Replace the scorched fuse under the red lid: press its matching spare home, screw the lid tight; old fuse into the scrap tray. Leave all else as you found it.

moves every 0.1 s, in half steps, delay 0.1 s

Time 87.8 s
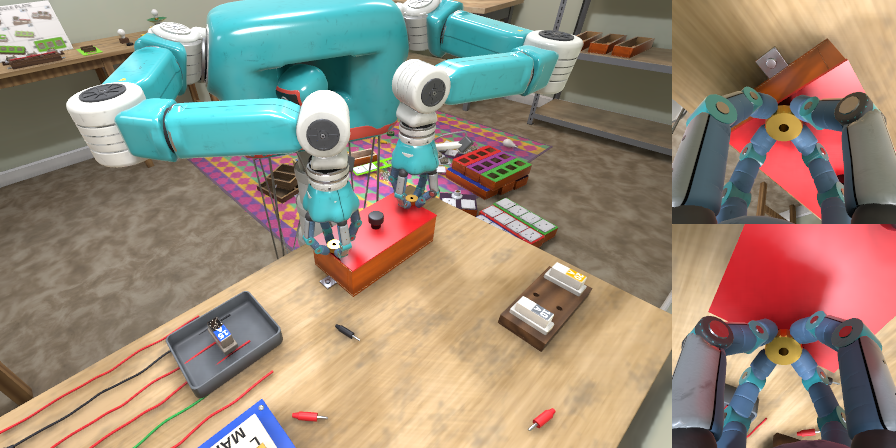C539 R495605364499600500524500403017t500485622i515500621m500515621r484500621e422550371 L531604394500600500560500420017t500515622i515500622m500485622r484500621e594554428

R498494501500620500500 L500496503500620500500i463500469
R498494501500620500500e500510500 L500496503498620501500t500472480i463500468m500538468r537500469
R498494501500620500500 L500496503501620502500
R500494503500620500500 L500496503500620500500t500472479i462500467m500538466r537500467
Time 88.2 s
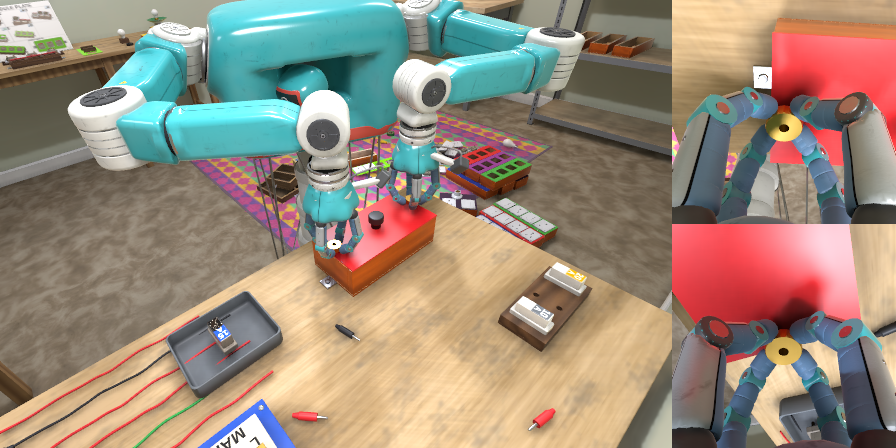C539 R495605364500600500440500420017t500485622i515500621m500515621r484500621e422552371 L531604394500600500475500403017t500515622i515500622m500485622r484500621e594553428

R500496503501620502500 L500496503500620500500t500470477i461500464m500539463r539500464
R500496503501620502500 L500494503500620500500i461500463m500540463
R500494503500620500500 L500496503501620502500
R500494503498620501500 L500496503501620502500
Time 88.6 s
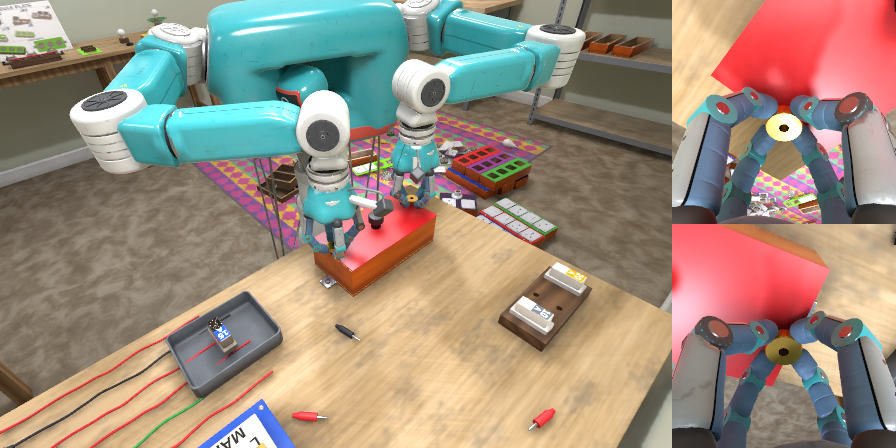C539 R495605364500600500400500496017t500485621i515500621m500516621r484500621e422553371 L531604394500600500409500458017t500515622i515500622m500485622r485500621e594552428

R500494503500620500500 L500494503501620502500
R500494503500620500500 L500494503500620500500
R500494503501620502500 L500496503500620500500
R500496503501620502500 L501496502500622500500
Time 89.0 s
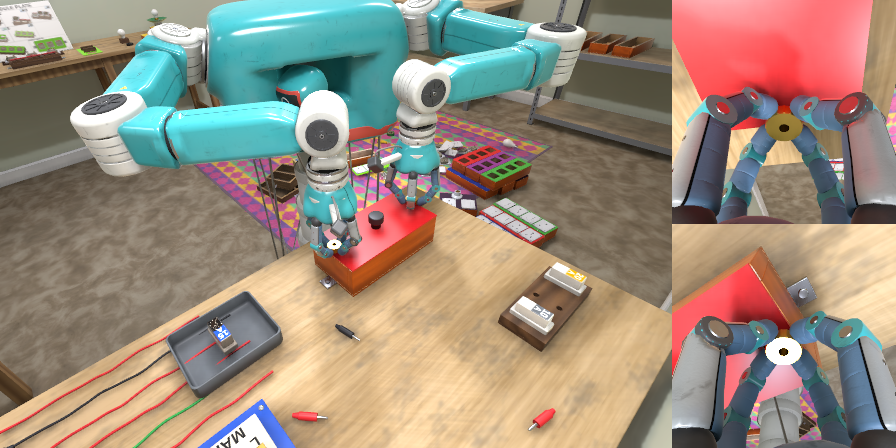C539 R495605364500600500433500575017t500485621i515500621m500516621r484500621e422554371 L530604394500600500410500543017t500515622i515500622m500485622r485500621e594551428

R500496503500620500500 L501494502501620502500
R500494503498622501500e501514502 L501494502501620502500
R501494502501620502500 L501496502500620500500
R501496502501620502500 L501494502498620501500
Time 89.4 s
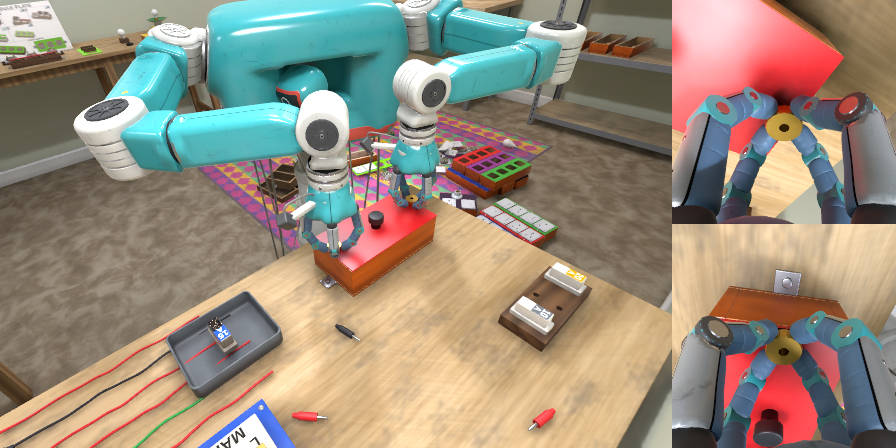C539 R495605364500600500516500599017t500485621i515500621m500516621r484500621e422556372 L530604394500600500477500597017t500515622i515500622m500485622r485500621e594550428

R501496502500620500500 L501494502500620500500
R501494502500618500500 L501496502500618500500
R501494502500610500500 L501496502500610500500
R501496502500596500500 L501494502500594500500
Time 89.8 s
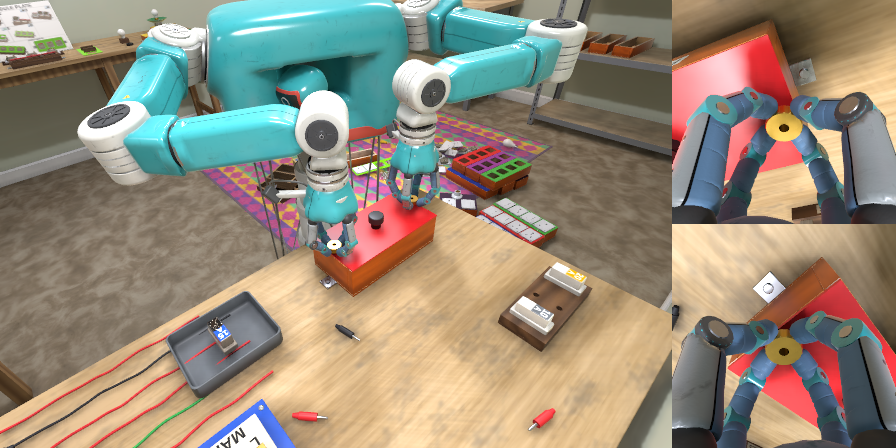C539 R495605364500600500585500553017t500485621i515500621m500516621r484500621e422558372 L531604394500600500558500581017t500515622i515500622m500485622r485500621e594550428

R500494500500558500500 L501494502500558500500
R500494500500520500500 L500496500500522500500
hold
hold
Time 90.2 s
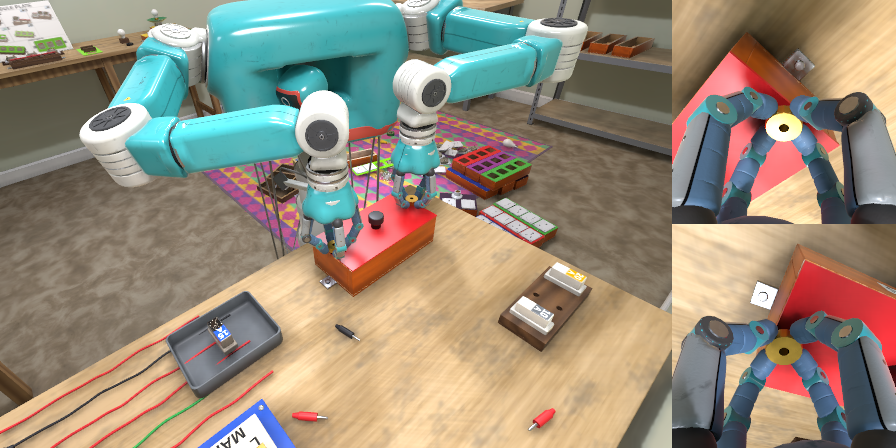C539 R495605364500600500596500529017t500485621i515500621m500516621r484500621e422558372 L531604394500600500577500563017t500515622i515500622m500485622r485500621e594549428

R500496500500498500500t500523484i468500475m500467475r533500475 L501494502500496500500t500476484i467500475m500533474r533500475
R500494500500494500500t500509496i487500494m500487494r513500494 L501494502500494500500t500491496i487500494m500513494r513500494
R500494500500490500500t500499500i501500500m500501500r499500500 L500496500500490500500t500501500i501500500m500499500r499500500
R500496500500480500500t500498500i501500500m500502500r498500500 L500496500500480500500t500502500i502500500m500498500r498500500
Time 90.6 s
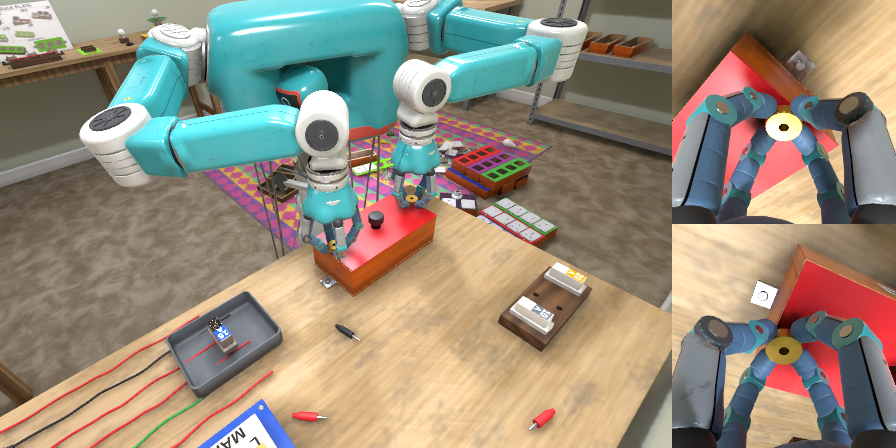C539 R495604364500600500595500532020t500483622i517500622m500517622r483500622e422558372 L531604394500600500575500566020t500516622i517500623m500483623r484500622e594549428

R498496501500448500500t500497499i502500499m500503499r497500499 L500496503500448500500t500503499i502500499m500498499r497500499
R498498501500416500500t500497499i503500499m500503499r497500499 L500498503499416498500t500503499i503500499m500497499r497500499
R500498503499394498500m500503500r497500500 L500498503499394498500t500503500m500497500r497500500e500496500
R500498503499384498500 L498498501500384500500
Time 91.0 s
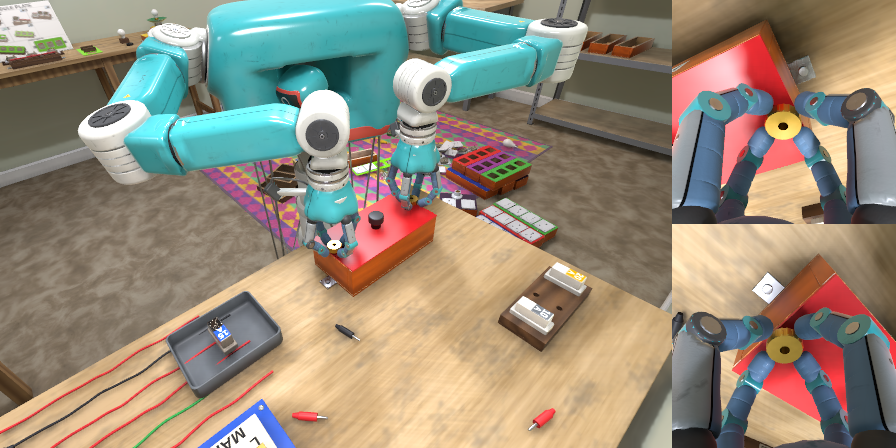C539 R495604364500600500564500577027t500480621i520500621m500520621r480500621e422557372 L531604394500600500529500596027t500520622i520500622m500480622r480500621e594549428

R500496503499380498500t500498501i502500501m500502501r498500501 L498496501500380500500t500502501i503500501m500497501r498500501
R498496501500380500500t500497501i503500501m500503501r497500501 L500498503500380500500t500502501i503500501m500497501r497500501
R498498501500380500500t500497501i503500501r497500501 L500498503500380500500t500502501r497500501
R501498502499378498500i503500501m500503501r497500501 L500496503500380500500t500502501i502500501
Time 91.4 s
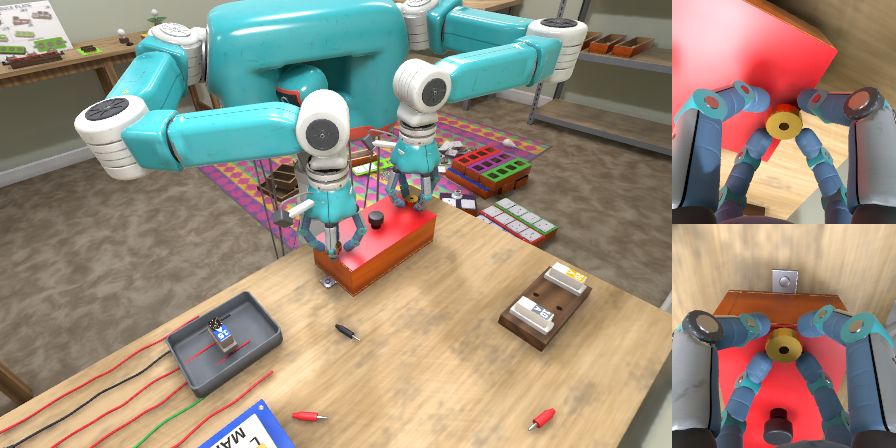C539 R495605364499600500481499598032t500477622i522500622m500523622r477500622e422555372 L531604394500600500445500583032t500522623i523500623m500477623r478500622e594550428

R501496502499378498500t500498501 L498496501499380498500m500499500
R500496503499380498500 L498496501499380498500m500499500
R498498501500382500500 L498498501500380500500t500501500
R500498503500380500500 L501498502500380500500
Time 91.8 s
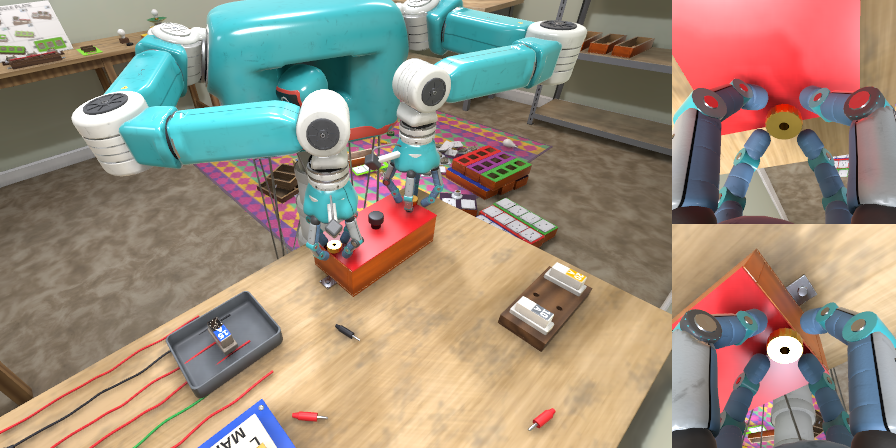C539 R495605364500600500412500547036t500475623i524500623m500524623r476500623e422553371 L530604394500600500400500510034t500524623i524500623m500476623r477500623e594551428

R500496503499380498500 L501498502499380498500r499500500
R500496503500380497500 L500496503499380498500
R498496501500382500500 L497496502500380500500
R500496500500382500500 L498498501500380500500
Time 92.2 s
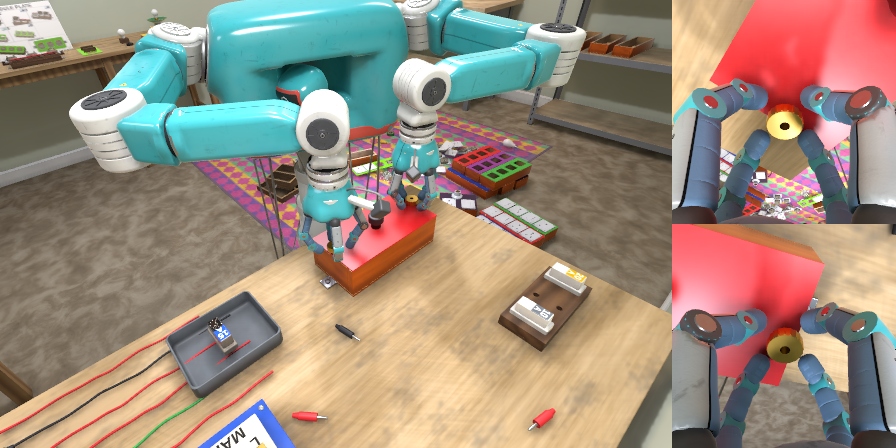C539 R495604364500600500408500461036t500475623i524500623m500524623r476500623e422552371 L531604394500600500430500428035t500524623i524500623m500476623r476500623e594552428

R501498502499380498500 L501498502500380500500
R500498503499380498500 L500496503499380498500
R498496501500380500500 L498496501499380498500
R498496501500380500500 L498498501500380500500
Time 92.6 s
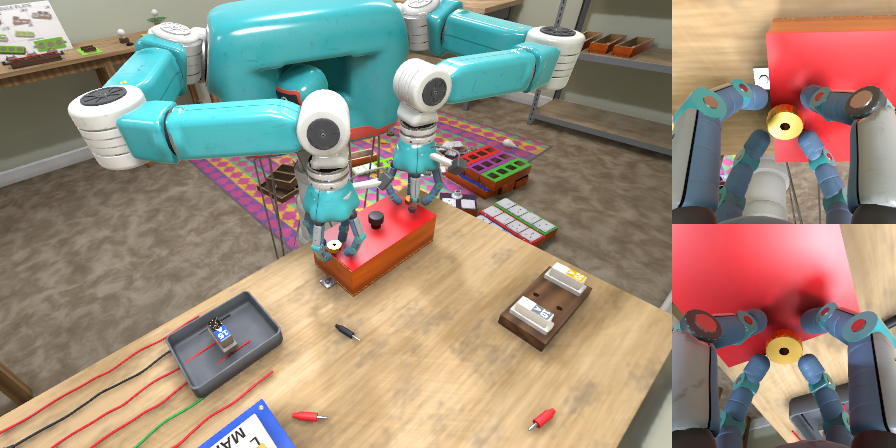C539 R495604364500600500472500404036t500475623i524500623m500524623r476500623e422551371 L530604394500600500511500401035t500524623i524500623m500476623r476500623e594553428

R498498501502380499500 L500498500500380500500
R500496503499380498500 L501496502499380498500
R500496500499380498500 L500496503499380498500
R500496500500382500500 L500498503500384500500
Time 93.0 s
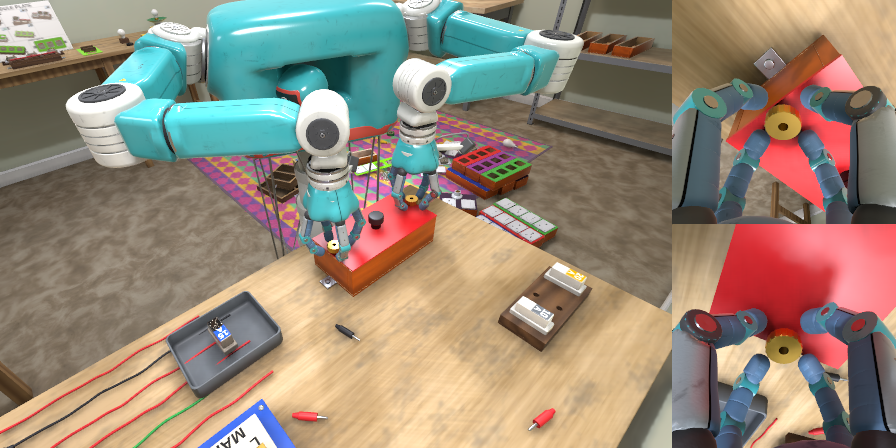C539 R495604364500600500556500417036t500475623i524500623m500524623r476500623e422550371 L531604394500600500584500446035t500524623i524500623m500476623r476500623e594555429

R501498502500390500500 L498498501500390500500e500502500
R500498503499406498500 L498498501500406500500
R500498503500442500500 L498496501500442500500
R498496501500480500500 L500496503500478500500
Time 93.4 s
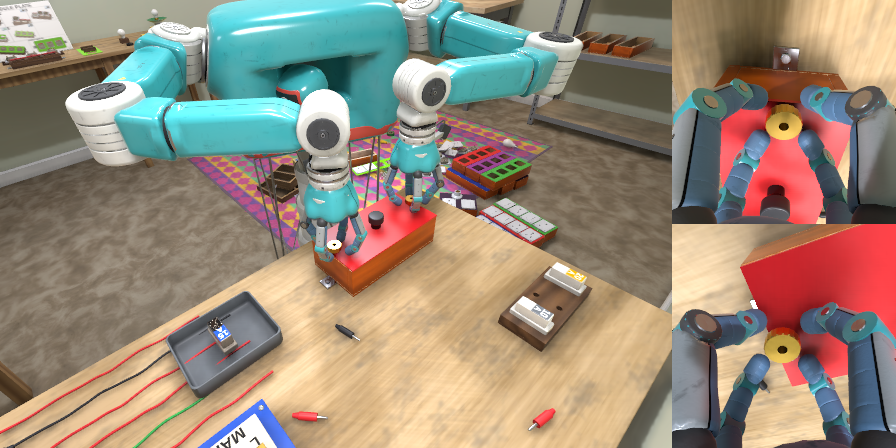C539 R495604364500600500595500469036t500475623i524500623m500524623r476500623e422549371 L530604394500600500600500508035t500524623i524500623m500476623r476500623e594555429

hold
hold
R500498503500502500500t500504500i496500500m500496500r504500500 L500498500500504500500t500495500i495500500m500504500r503500500
R500498503500506500500t500509500i491500500m500491500r509500500 L500498500500506500500t500489500m500510500r510500500
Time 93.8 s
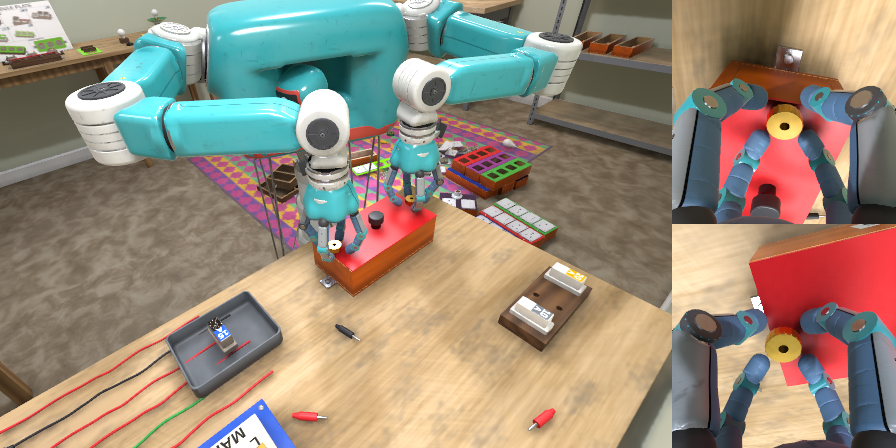C539 R495604364500600500595500470035t500476623i524500623m500524623r476500623e422549371 L531604394500600500600500509034t500523623i523500623m500477623r476500623e594555429

R500498503500510500500t500509496i487500495m500487495r513500495 L498498501500510500500t500495500i494500500
R498496501500520500500t500502500i498500500m500498500r502500500 L500496503500520500500t500494500i494500500m500505500r505500500
R500496500500550500500t500501500i499500500m500499500r501500500 L500496503500552500500t500499500i494500500m500500499r502500500
R498496501500584500500t500514494i481500490m500481490r520500490 L500498503500584500500t500491496i490500495m500512494r510500495
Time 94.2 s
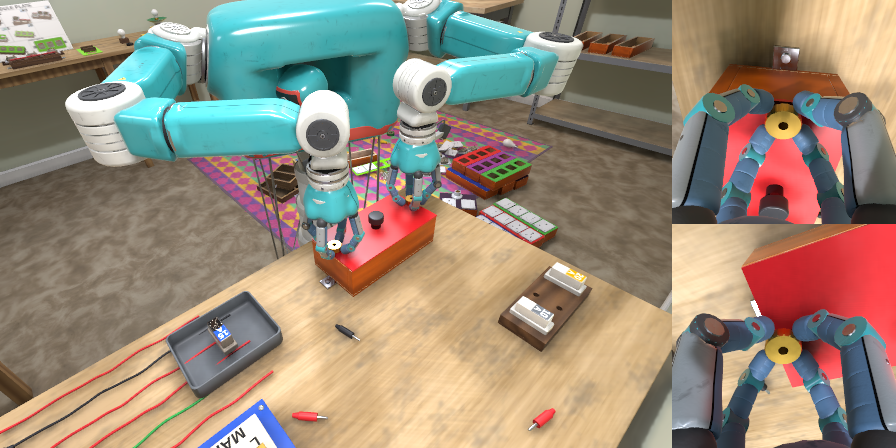C539 R495604364500600500588500452024t500481623i518500623m500518623r481500623e422550371 L531604394500600500599500490023t500517624i518500624m500482624r482500624e594555429

R500496503500606500500t500526483i465500473m500465473r536500473 L498498501500606500500t500480488i474500483m500529482r527500483
R500496503501616502500t500528480i463500469m500464469r537500469 L498498501500616500500t500478486i472500480m500531480r530500479
R500496503501620502500m500464470 L498496501500620500500t500480488i474500483m500529482r528500482
R500496503500620500500m500464470r536500469 L500496503501620502500t500480488i474500483m500529481r528500482
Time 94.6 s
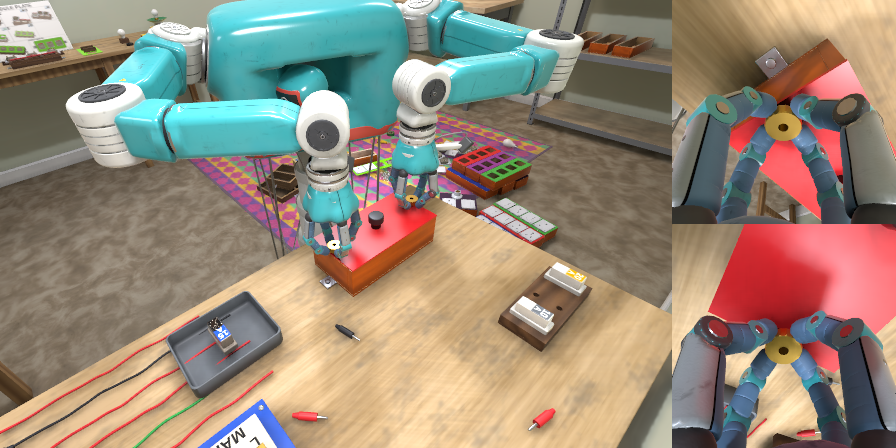C539 R495605364500600500524501403017t500484622i515500621m500515621r484500622e422550371 L531604394500600500560500420018t500515623i516500623m500484623r484500622e594554428

R500494503498620501500t500527480i463500469m500463469r537500468 L500496503501620502500t500479487i473500482m500530480r529500481
R500494503498620501500i463500468m500463468r538500467 L500496503498620501500
R501496502500620500500t500528479i462500466m500462467r538500466e503510500 L500496503498620501500
R500496503500620500500t500528478m500462466r538500465 L500496503500620500500
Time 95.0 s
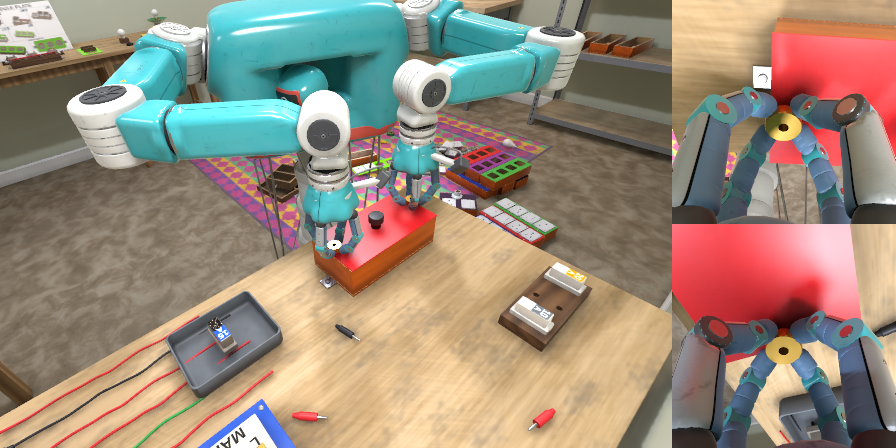C539 R495605364500600500440500420017t500485622i515500621m500515621r484500621e422551371 L530604394500600500476500403018t500515623i516500623m500484623r484500622e594553428

R500494503500620500500t500529478i461500465m500461465r539500464 L501496502500620500500
R501494502500620500500t500529477i461500464 L501496502500620500500
R501494502500620500500 L501496502500620500500
R500494503501618502500 L501496502501620502500t500477485i470500478m499532477r532500477
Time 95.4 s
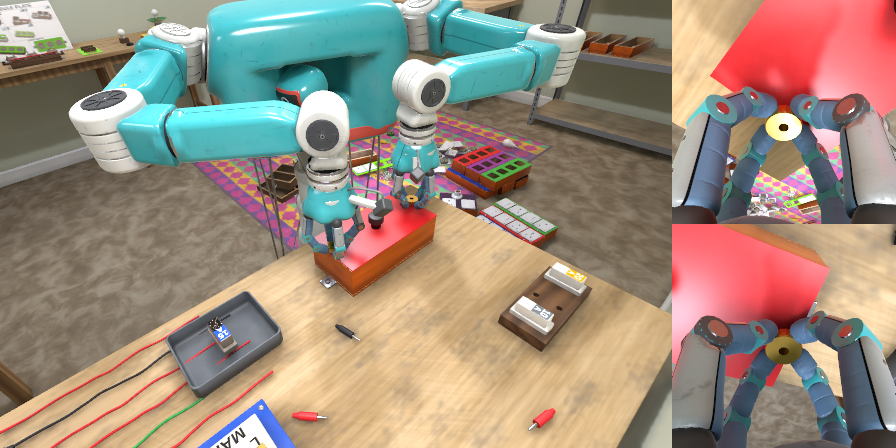C539 R495605364500600500400500496017t500485621i515500621m500515621r485500621e422552371 L530604394500600500409500458018t500515623i516500622m500484623r484500622e594551428

R500494503501620502500 L501496502501620502500i471500479m499531478r531500478
R501494502500620500500 L501496502500620500500i470500478m499532477r532500477
R501494502498620501500 L501496502500620500500t500474482i467500475m499535473r535500473
R500494503498620501500e501512502 L501496502500620500500t500472479i464500470m499538468r537500468
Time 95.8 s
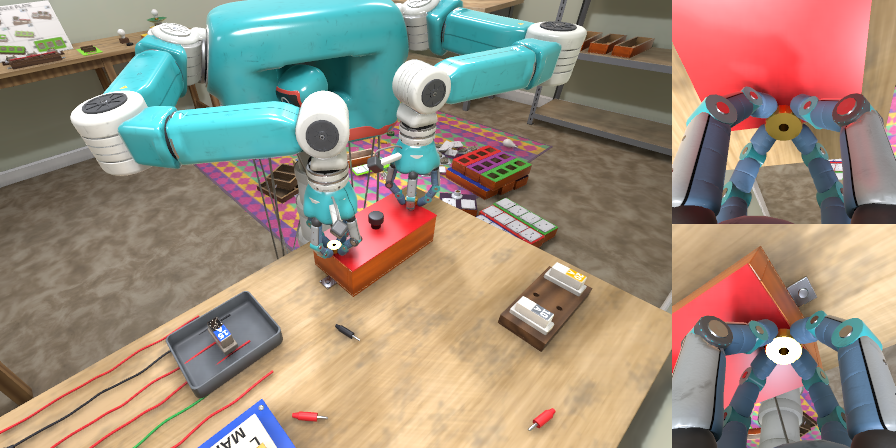C539 R495605364500600500433500575017t500485621i515500621m500515621r485500621e422553371 L530604394500600500410500543018t500515623i516500622m500484622r484500622e594551428

R501496502500620500500 L501496502500620500500m499538469r537500469
R501496502500620500500 L501494502500620500500m499538469
R501494502501620502500 L500494500501622502500m499538468r537500468
R500494500501620502500 L500496500501620502500t500477484i469500477m499533475r532500476
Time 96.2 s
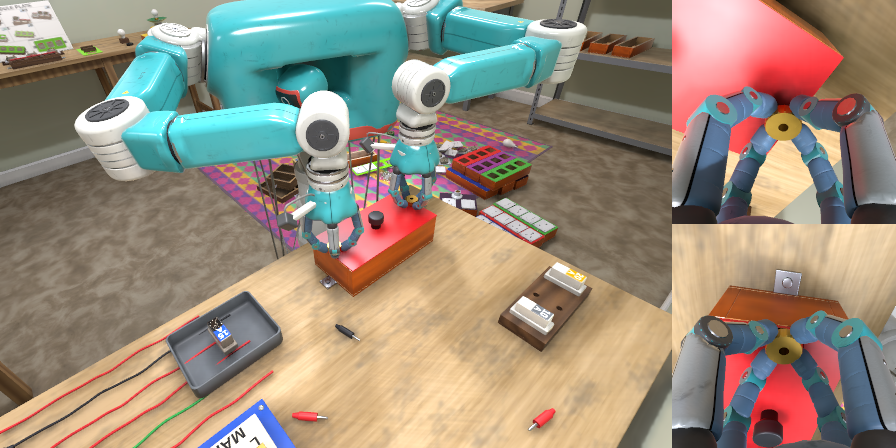C539 R495605364500600500516500599017t500485621i515500621m500515621r485500621e422556372 L531604394500600501477500597018t500515623i516500622m500484622r485500622e594550428

R498496501500620500500 L500494500498620501500m499533475
R498496501500620500500 L498494501498620501500t500474481i466500472m499536471r535500471
R498494501500610500500 L498496501500610500500t500474482i466500473m499536472r535500472
R500494500501594502500 L498496501500594500500t500473480i465500471m499537469r536500469
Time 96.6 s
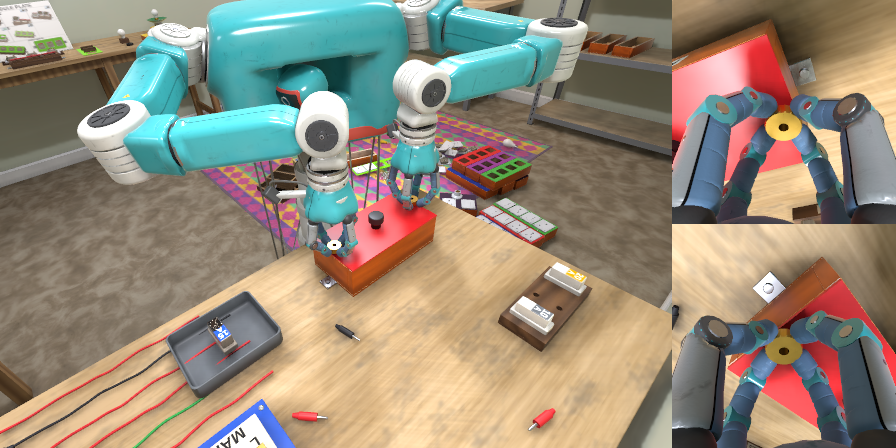C539 R495605364500600500585500553017t500485621i515500621m500515621r485500621e422558372 L531604394500600500558500581018t500515622i516500622m500484622r485500622e594549428

R500496500500558500500 L498494501500558500500t500477486i470499479m498532478r531499478
R498494501500522500500 L500494503500522500500t500477485i469499478m498533476r532499476
Lt500478486i471499480m498531478r530499478
Li471499480m498531478r530499478
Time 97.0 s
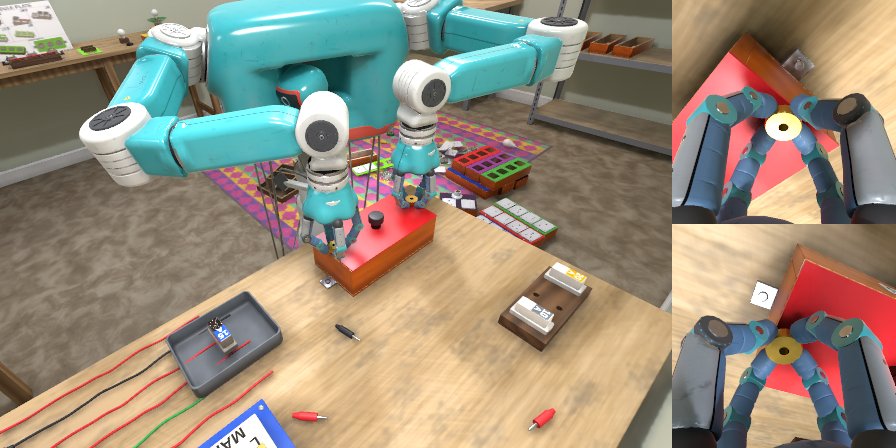C539 R495605364500600500596500529017t500485621i515500621m500515621r485500621e422558372 L531604394500600500577500564018t500515623i516500622m500484623r484500622e594549428

Lm498531478
Li471499480m498531478r530499478
Li471499480m498531478r530499478
L500492503i471499480m498531478r530499478
Li471499480m498531478r530499478
Li471499480m498531478r530499478
Li471499480m498531478r530499478
Li471499480m498531478r530499478
Rt500516491i476501485m500476485r524501485 Lt500488494i484499492m499517491r517499491
R498494501498496501500t500499500i499500500m500499500r501500500 L500494503500496500500t500501500i499500500m500501500r501500500
R498496501498492501500t500499500i501500500m500501500r499500500 L500494503500492500500t500501500i501500500m500499500r499500500
R498496501500488500500t500498500i502500500m500502500r498500500 L500494503500488500500t500502500i502500500m500498500r498500500
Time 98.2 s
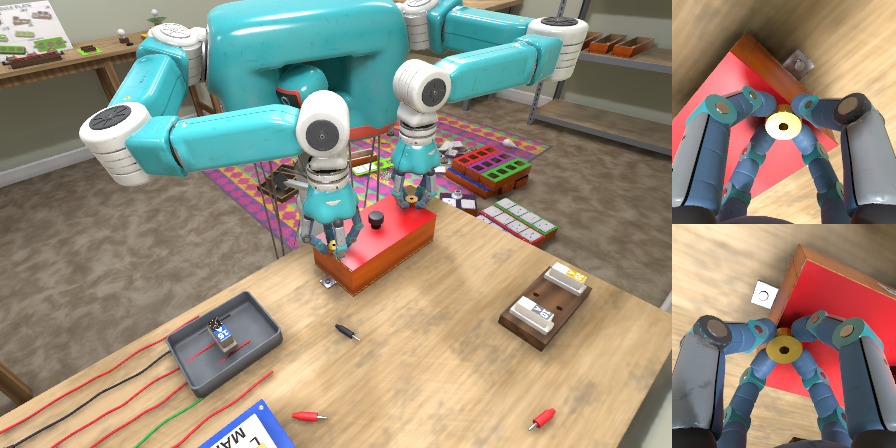C539 R495605364500600500595500532021t500483622i517500622m500517622r483500622e422558372 L531604394500600500575500566022t500517623i518500623m500482624r482500623e594549428

R498498501500466500500t500497499i502500499m500503499r497500499 L500496503500468500500t500503499i503500499m500497499r497500499
R500498503500432500500i503500499m500503499r497500499 L500496503500432500500t500506499i505500499m500495499r495500499
R500496503500404500500t500498500r497500500 L500498503500402500500t500505500i505500500r495500500
R501496502499388498500t500498500i503500500m500502500r497500500 L500498500500388500500
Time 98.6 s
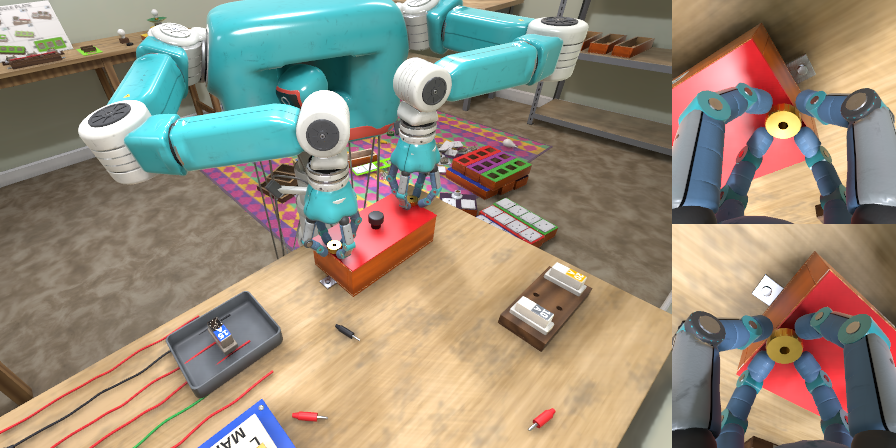C539 R495604364499600500571500570027t500480621i520500621m500520621r480500622e422557372 L531604394500600500539500592031t500522622i522500623m500478623r478500622e595549429

R501498502500382497500t500497501i503500501m500503501r497500501 L498498501500382500500
R500498503500382500500t500497501i503500501m500503501r497500501 L500496503500382497500t500501500
R498496501500380500500t500497501i503500501m500503501r497500501 L500496503500382497500
R500496503499380498500t500498501i502500501m500502501 L500496500499380498500
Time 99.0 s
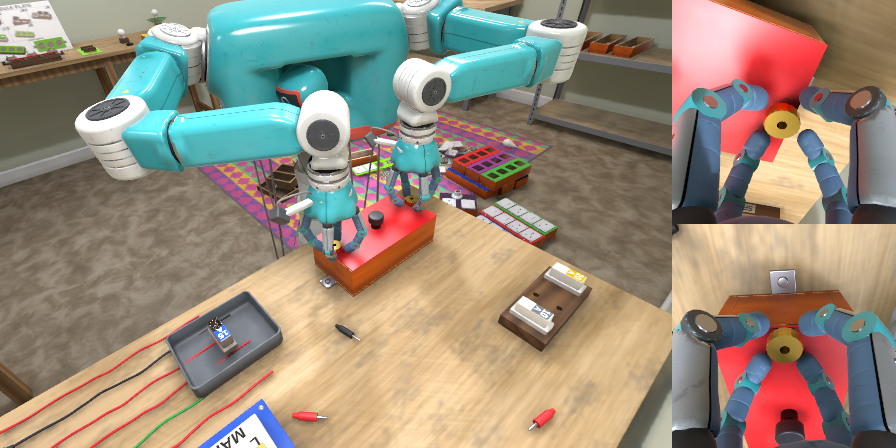C539 R495605364499600500491500600033t500477622i523500622m500523622r477500622e422555372 L531604394500600500454500589034t500524623i524500623m500476623r476500623e594550428

R500496503499382498500 L498498501498380501500e500496500
R500498503500380500500t500499501m500501501 L498498501498378501500
R498498501500380500500 L500496503499380498500
R498496501499380498500 L501496502499380498500
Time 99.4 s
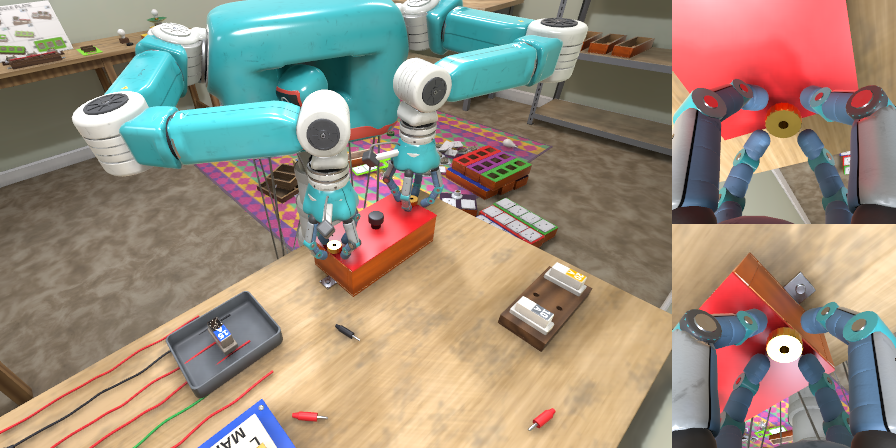C539 R495605364499600500418499557036t500475623i525500623m500525623r476500623e422553371 L531604394500600500402500521035t500524623i524500623m500476623r476500623e594550428

R500496503499380498500 L498498501500380500500
R501496502500380500500 L500498503500380500500
R501496502500378500500 L500496503500380500500
R498498501502382499500 L498496501499382498500
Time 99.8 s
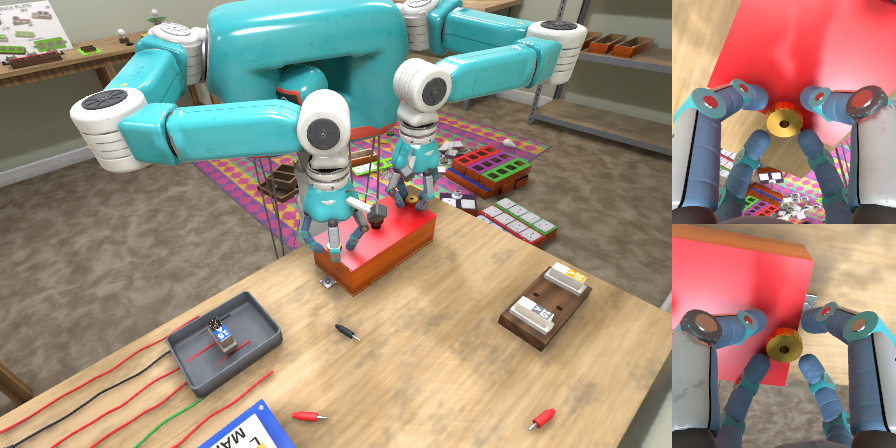C539 R495604364500600500404499472036t500475623i525500623m500525623r476500623e422552371 L531604394500600500422500438035t500524623i524500623m500476623r476500623e595551429

R498498501500380497500 L498498501499380498500
R498496501499380498500 L498498501500380500500
R500496503499380498500 L500498503500378500500
R501496502500380500500 L500496503500380500500
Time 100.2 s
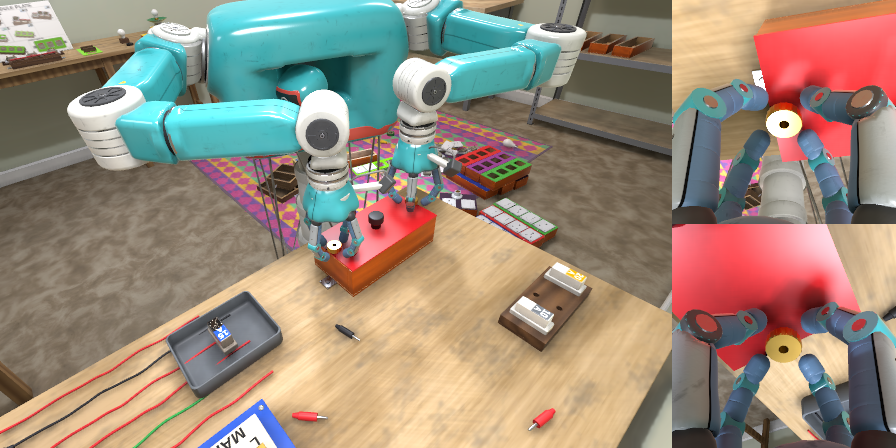C539 R495604364500600500460500408036t500475623i525500623m500525623r476500623e422551371 L531604394500600500499500400035t500524623i524500623m500476623r476500623e594552428

R500498500500380500500 L500496503499380498500
R500498503499380498500 L501496502500380497500
R500496503499380498500 L500498500500380500500
R498496501500382500500 L498498501500382500500
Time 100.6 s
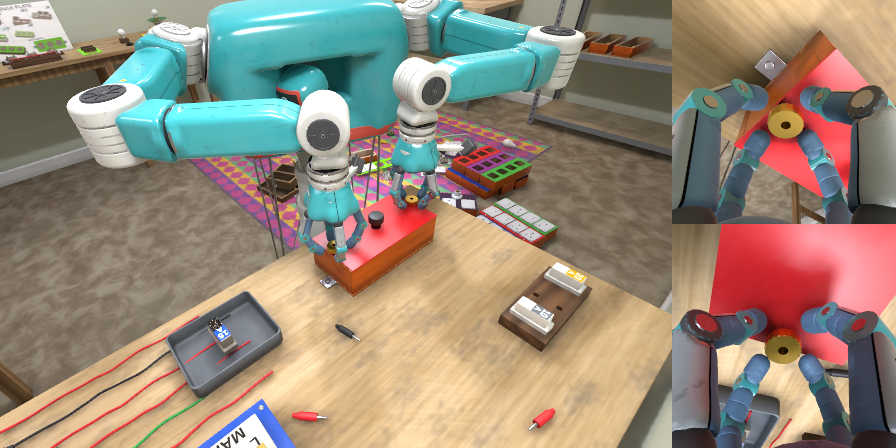C539 R495604364500600500547500411036t500475623i525500623m500525623r476500623e422550371 L531604394500600500577500436035t500524623i524500623m500476623r476500623e594553429

R500496500500386500500 L500498503500386500500
R498496501499394498500 L498496501499394498500
R500496503499422498500 L500496500499422498500
R500498503500462500500 L500496503500462500500
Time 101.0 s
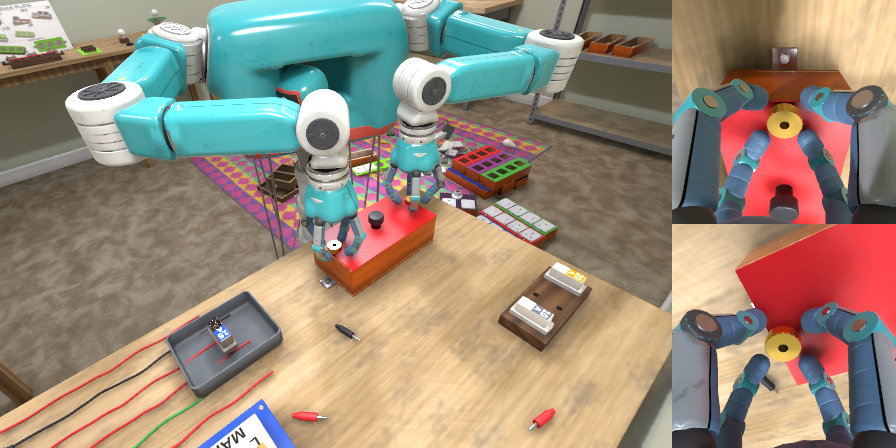C539 R495604364500600500594500466036t500475623i525500623m500525623r476500623e421549371 L531603394500600500600500505035t500524623i524500623m500476623r476500623e594554428

L501498502
hold
hold
hold
hold
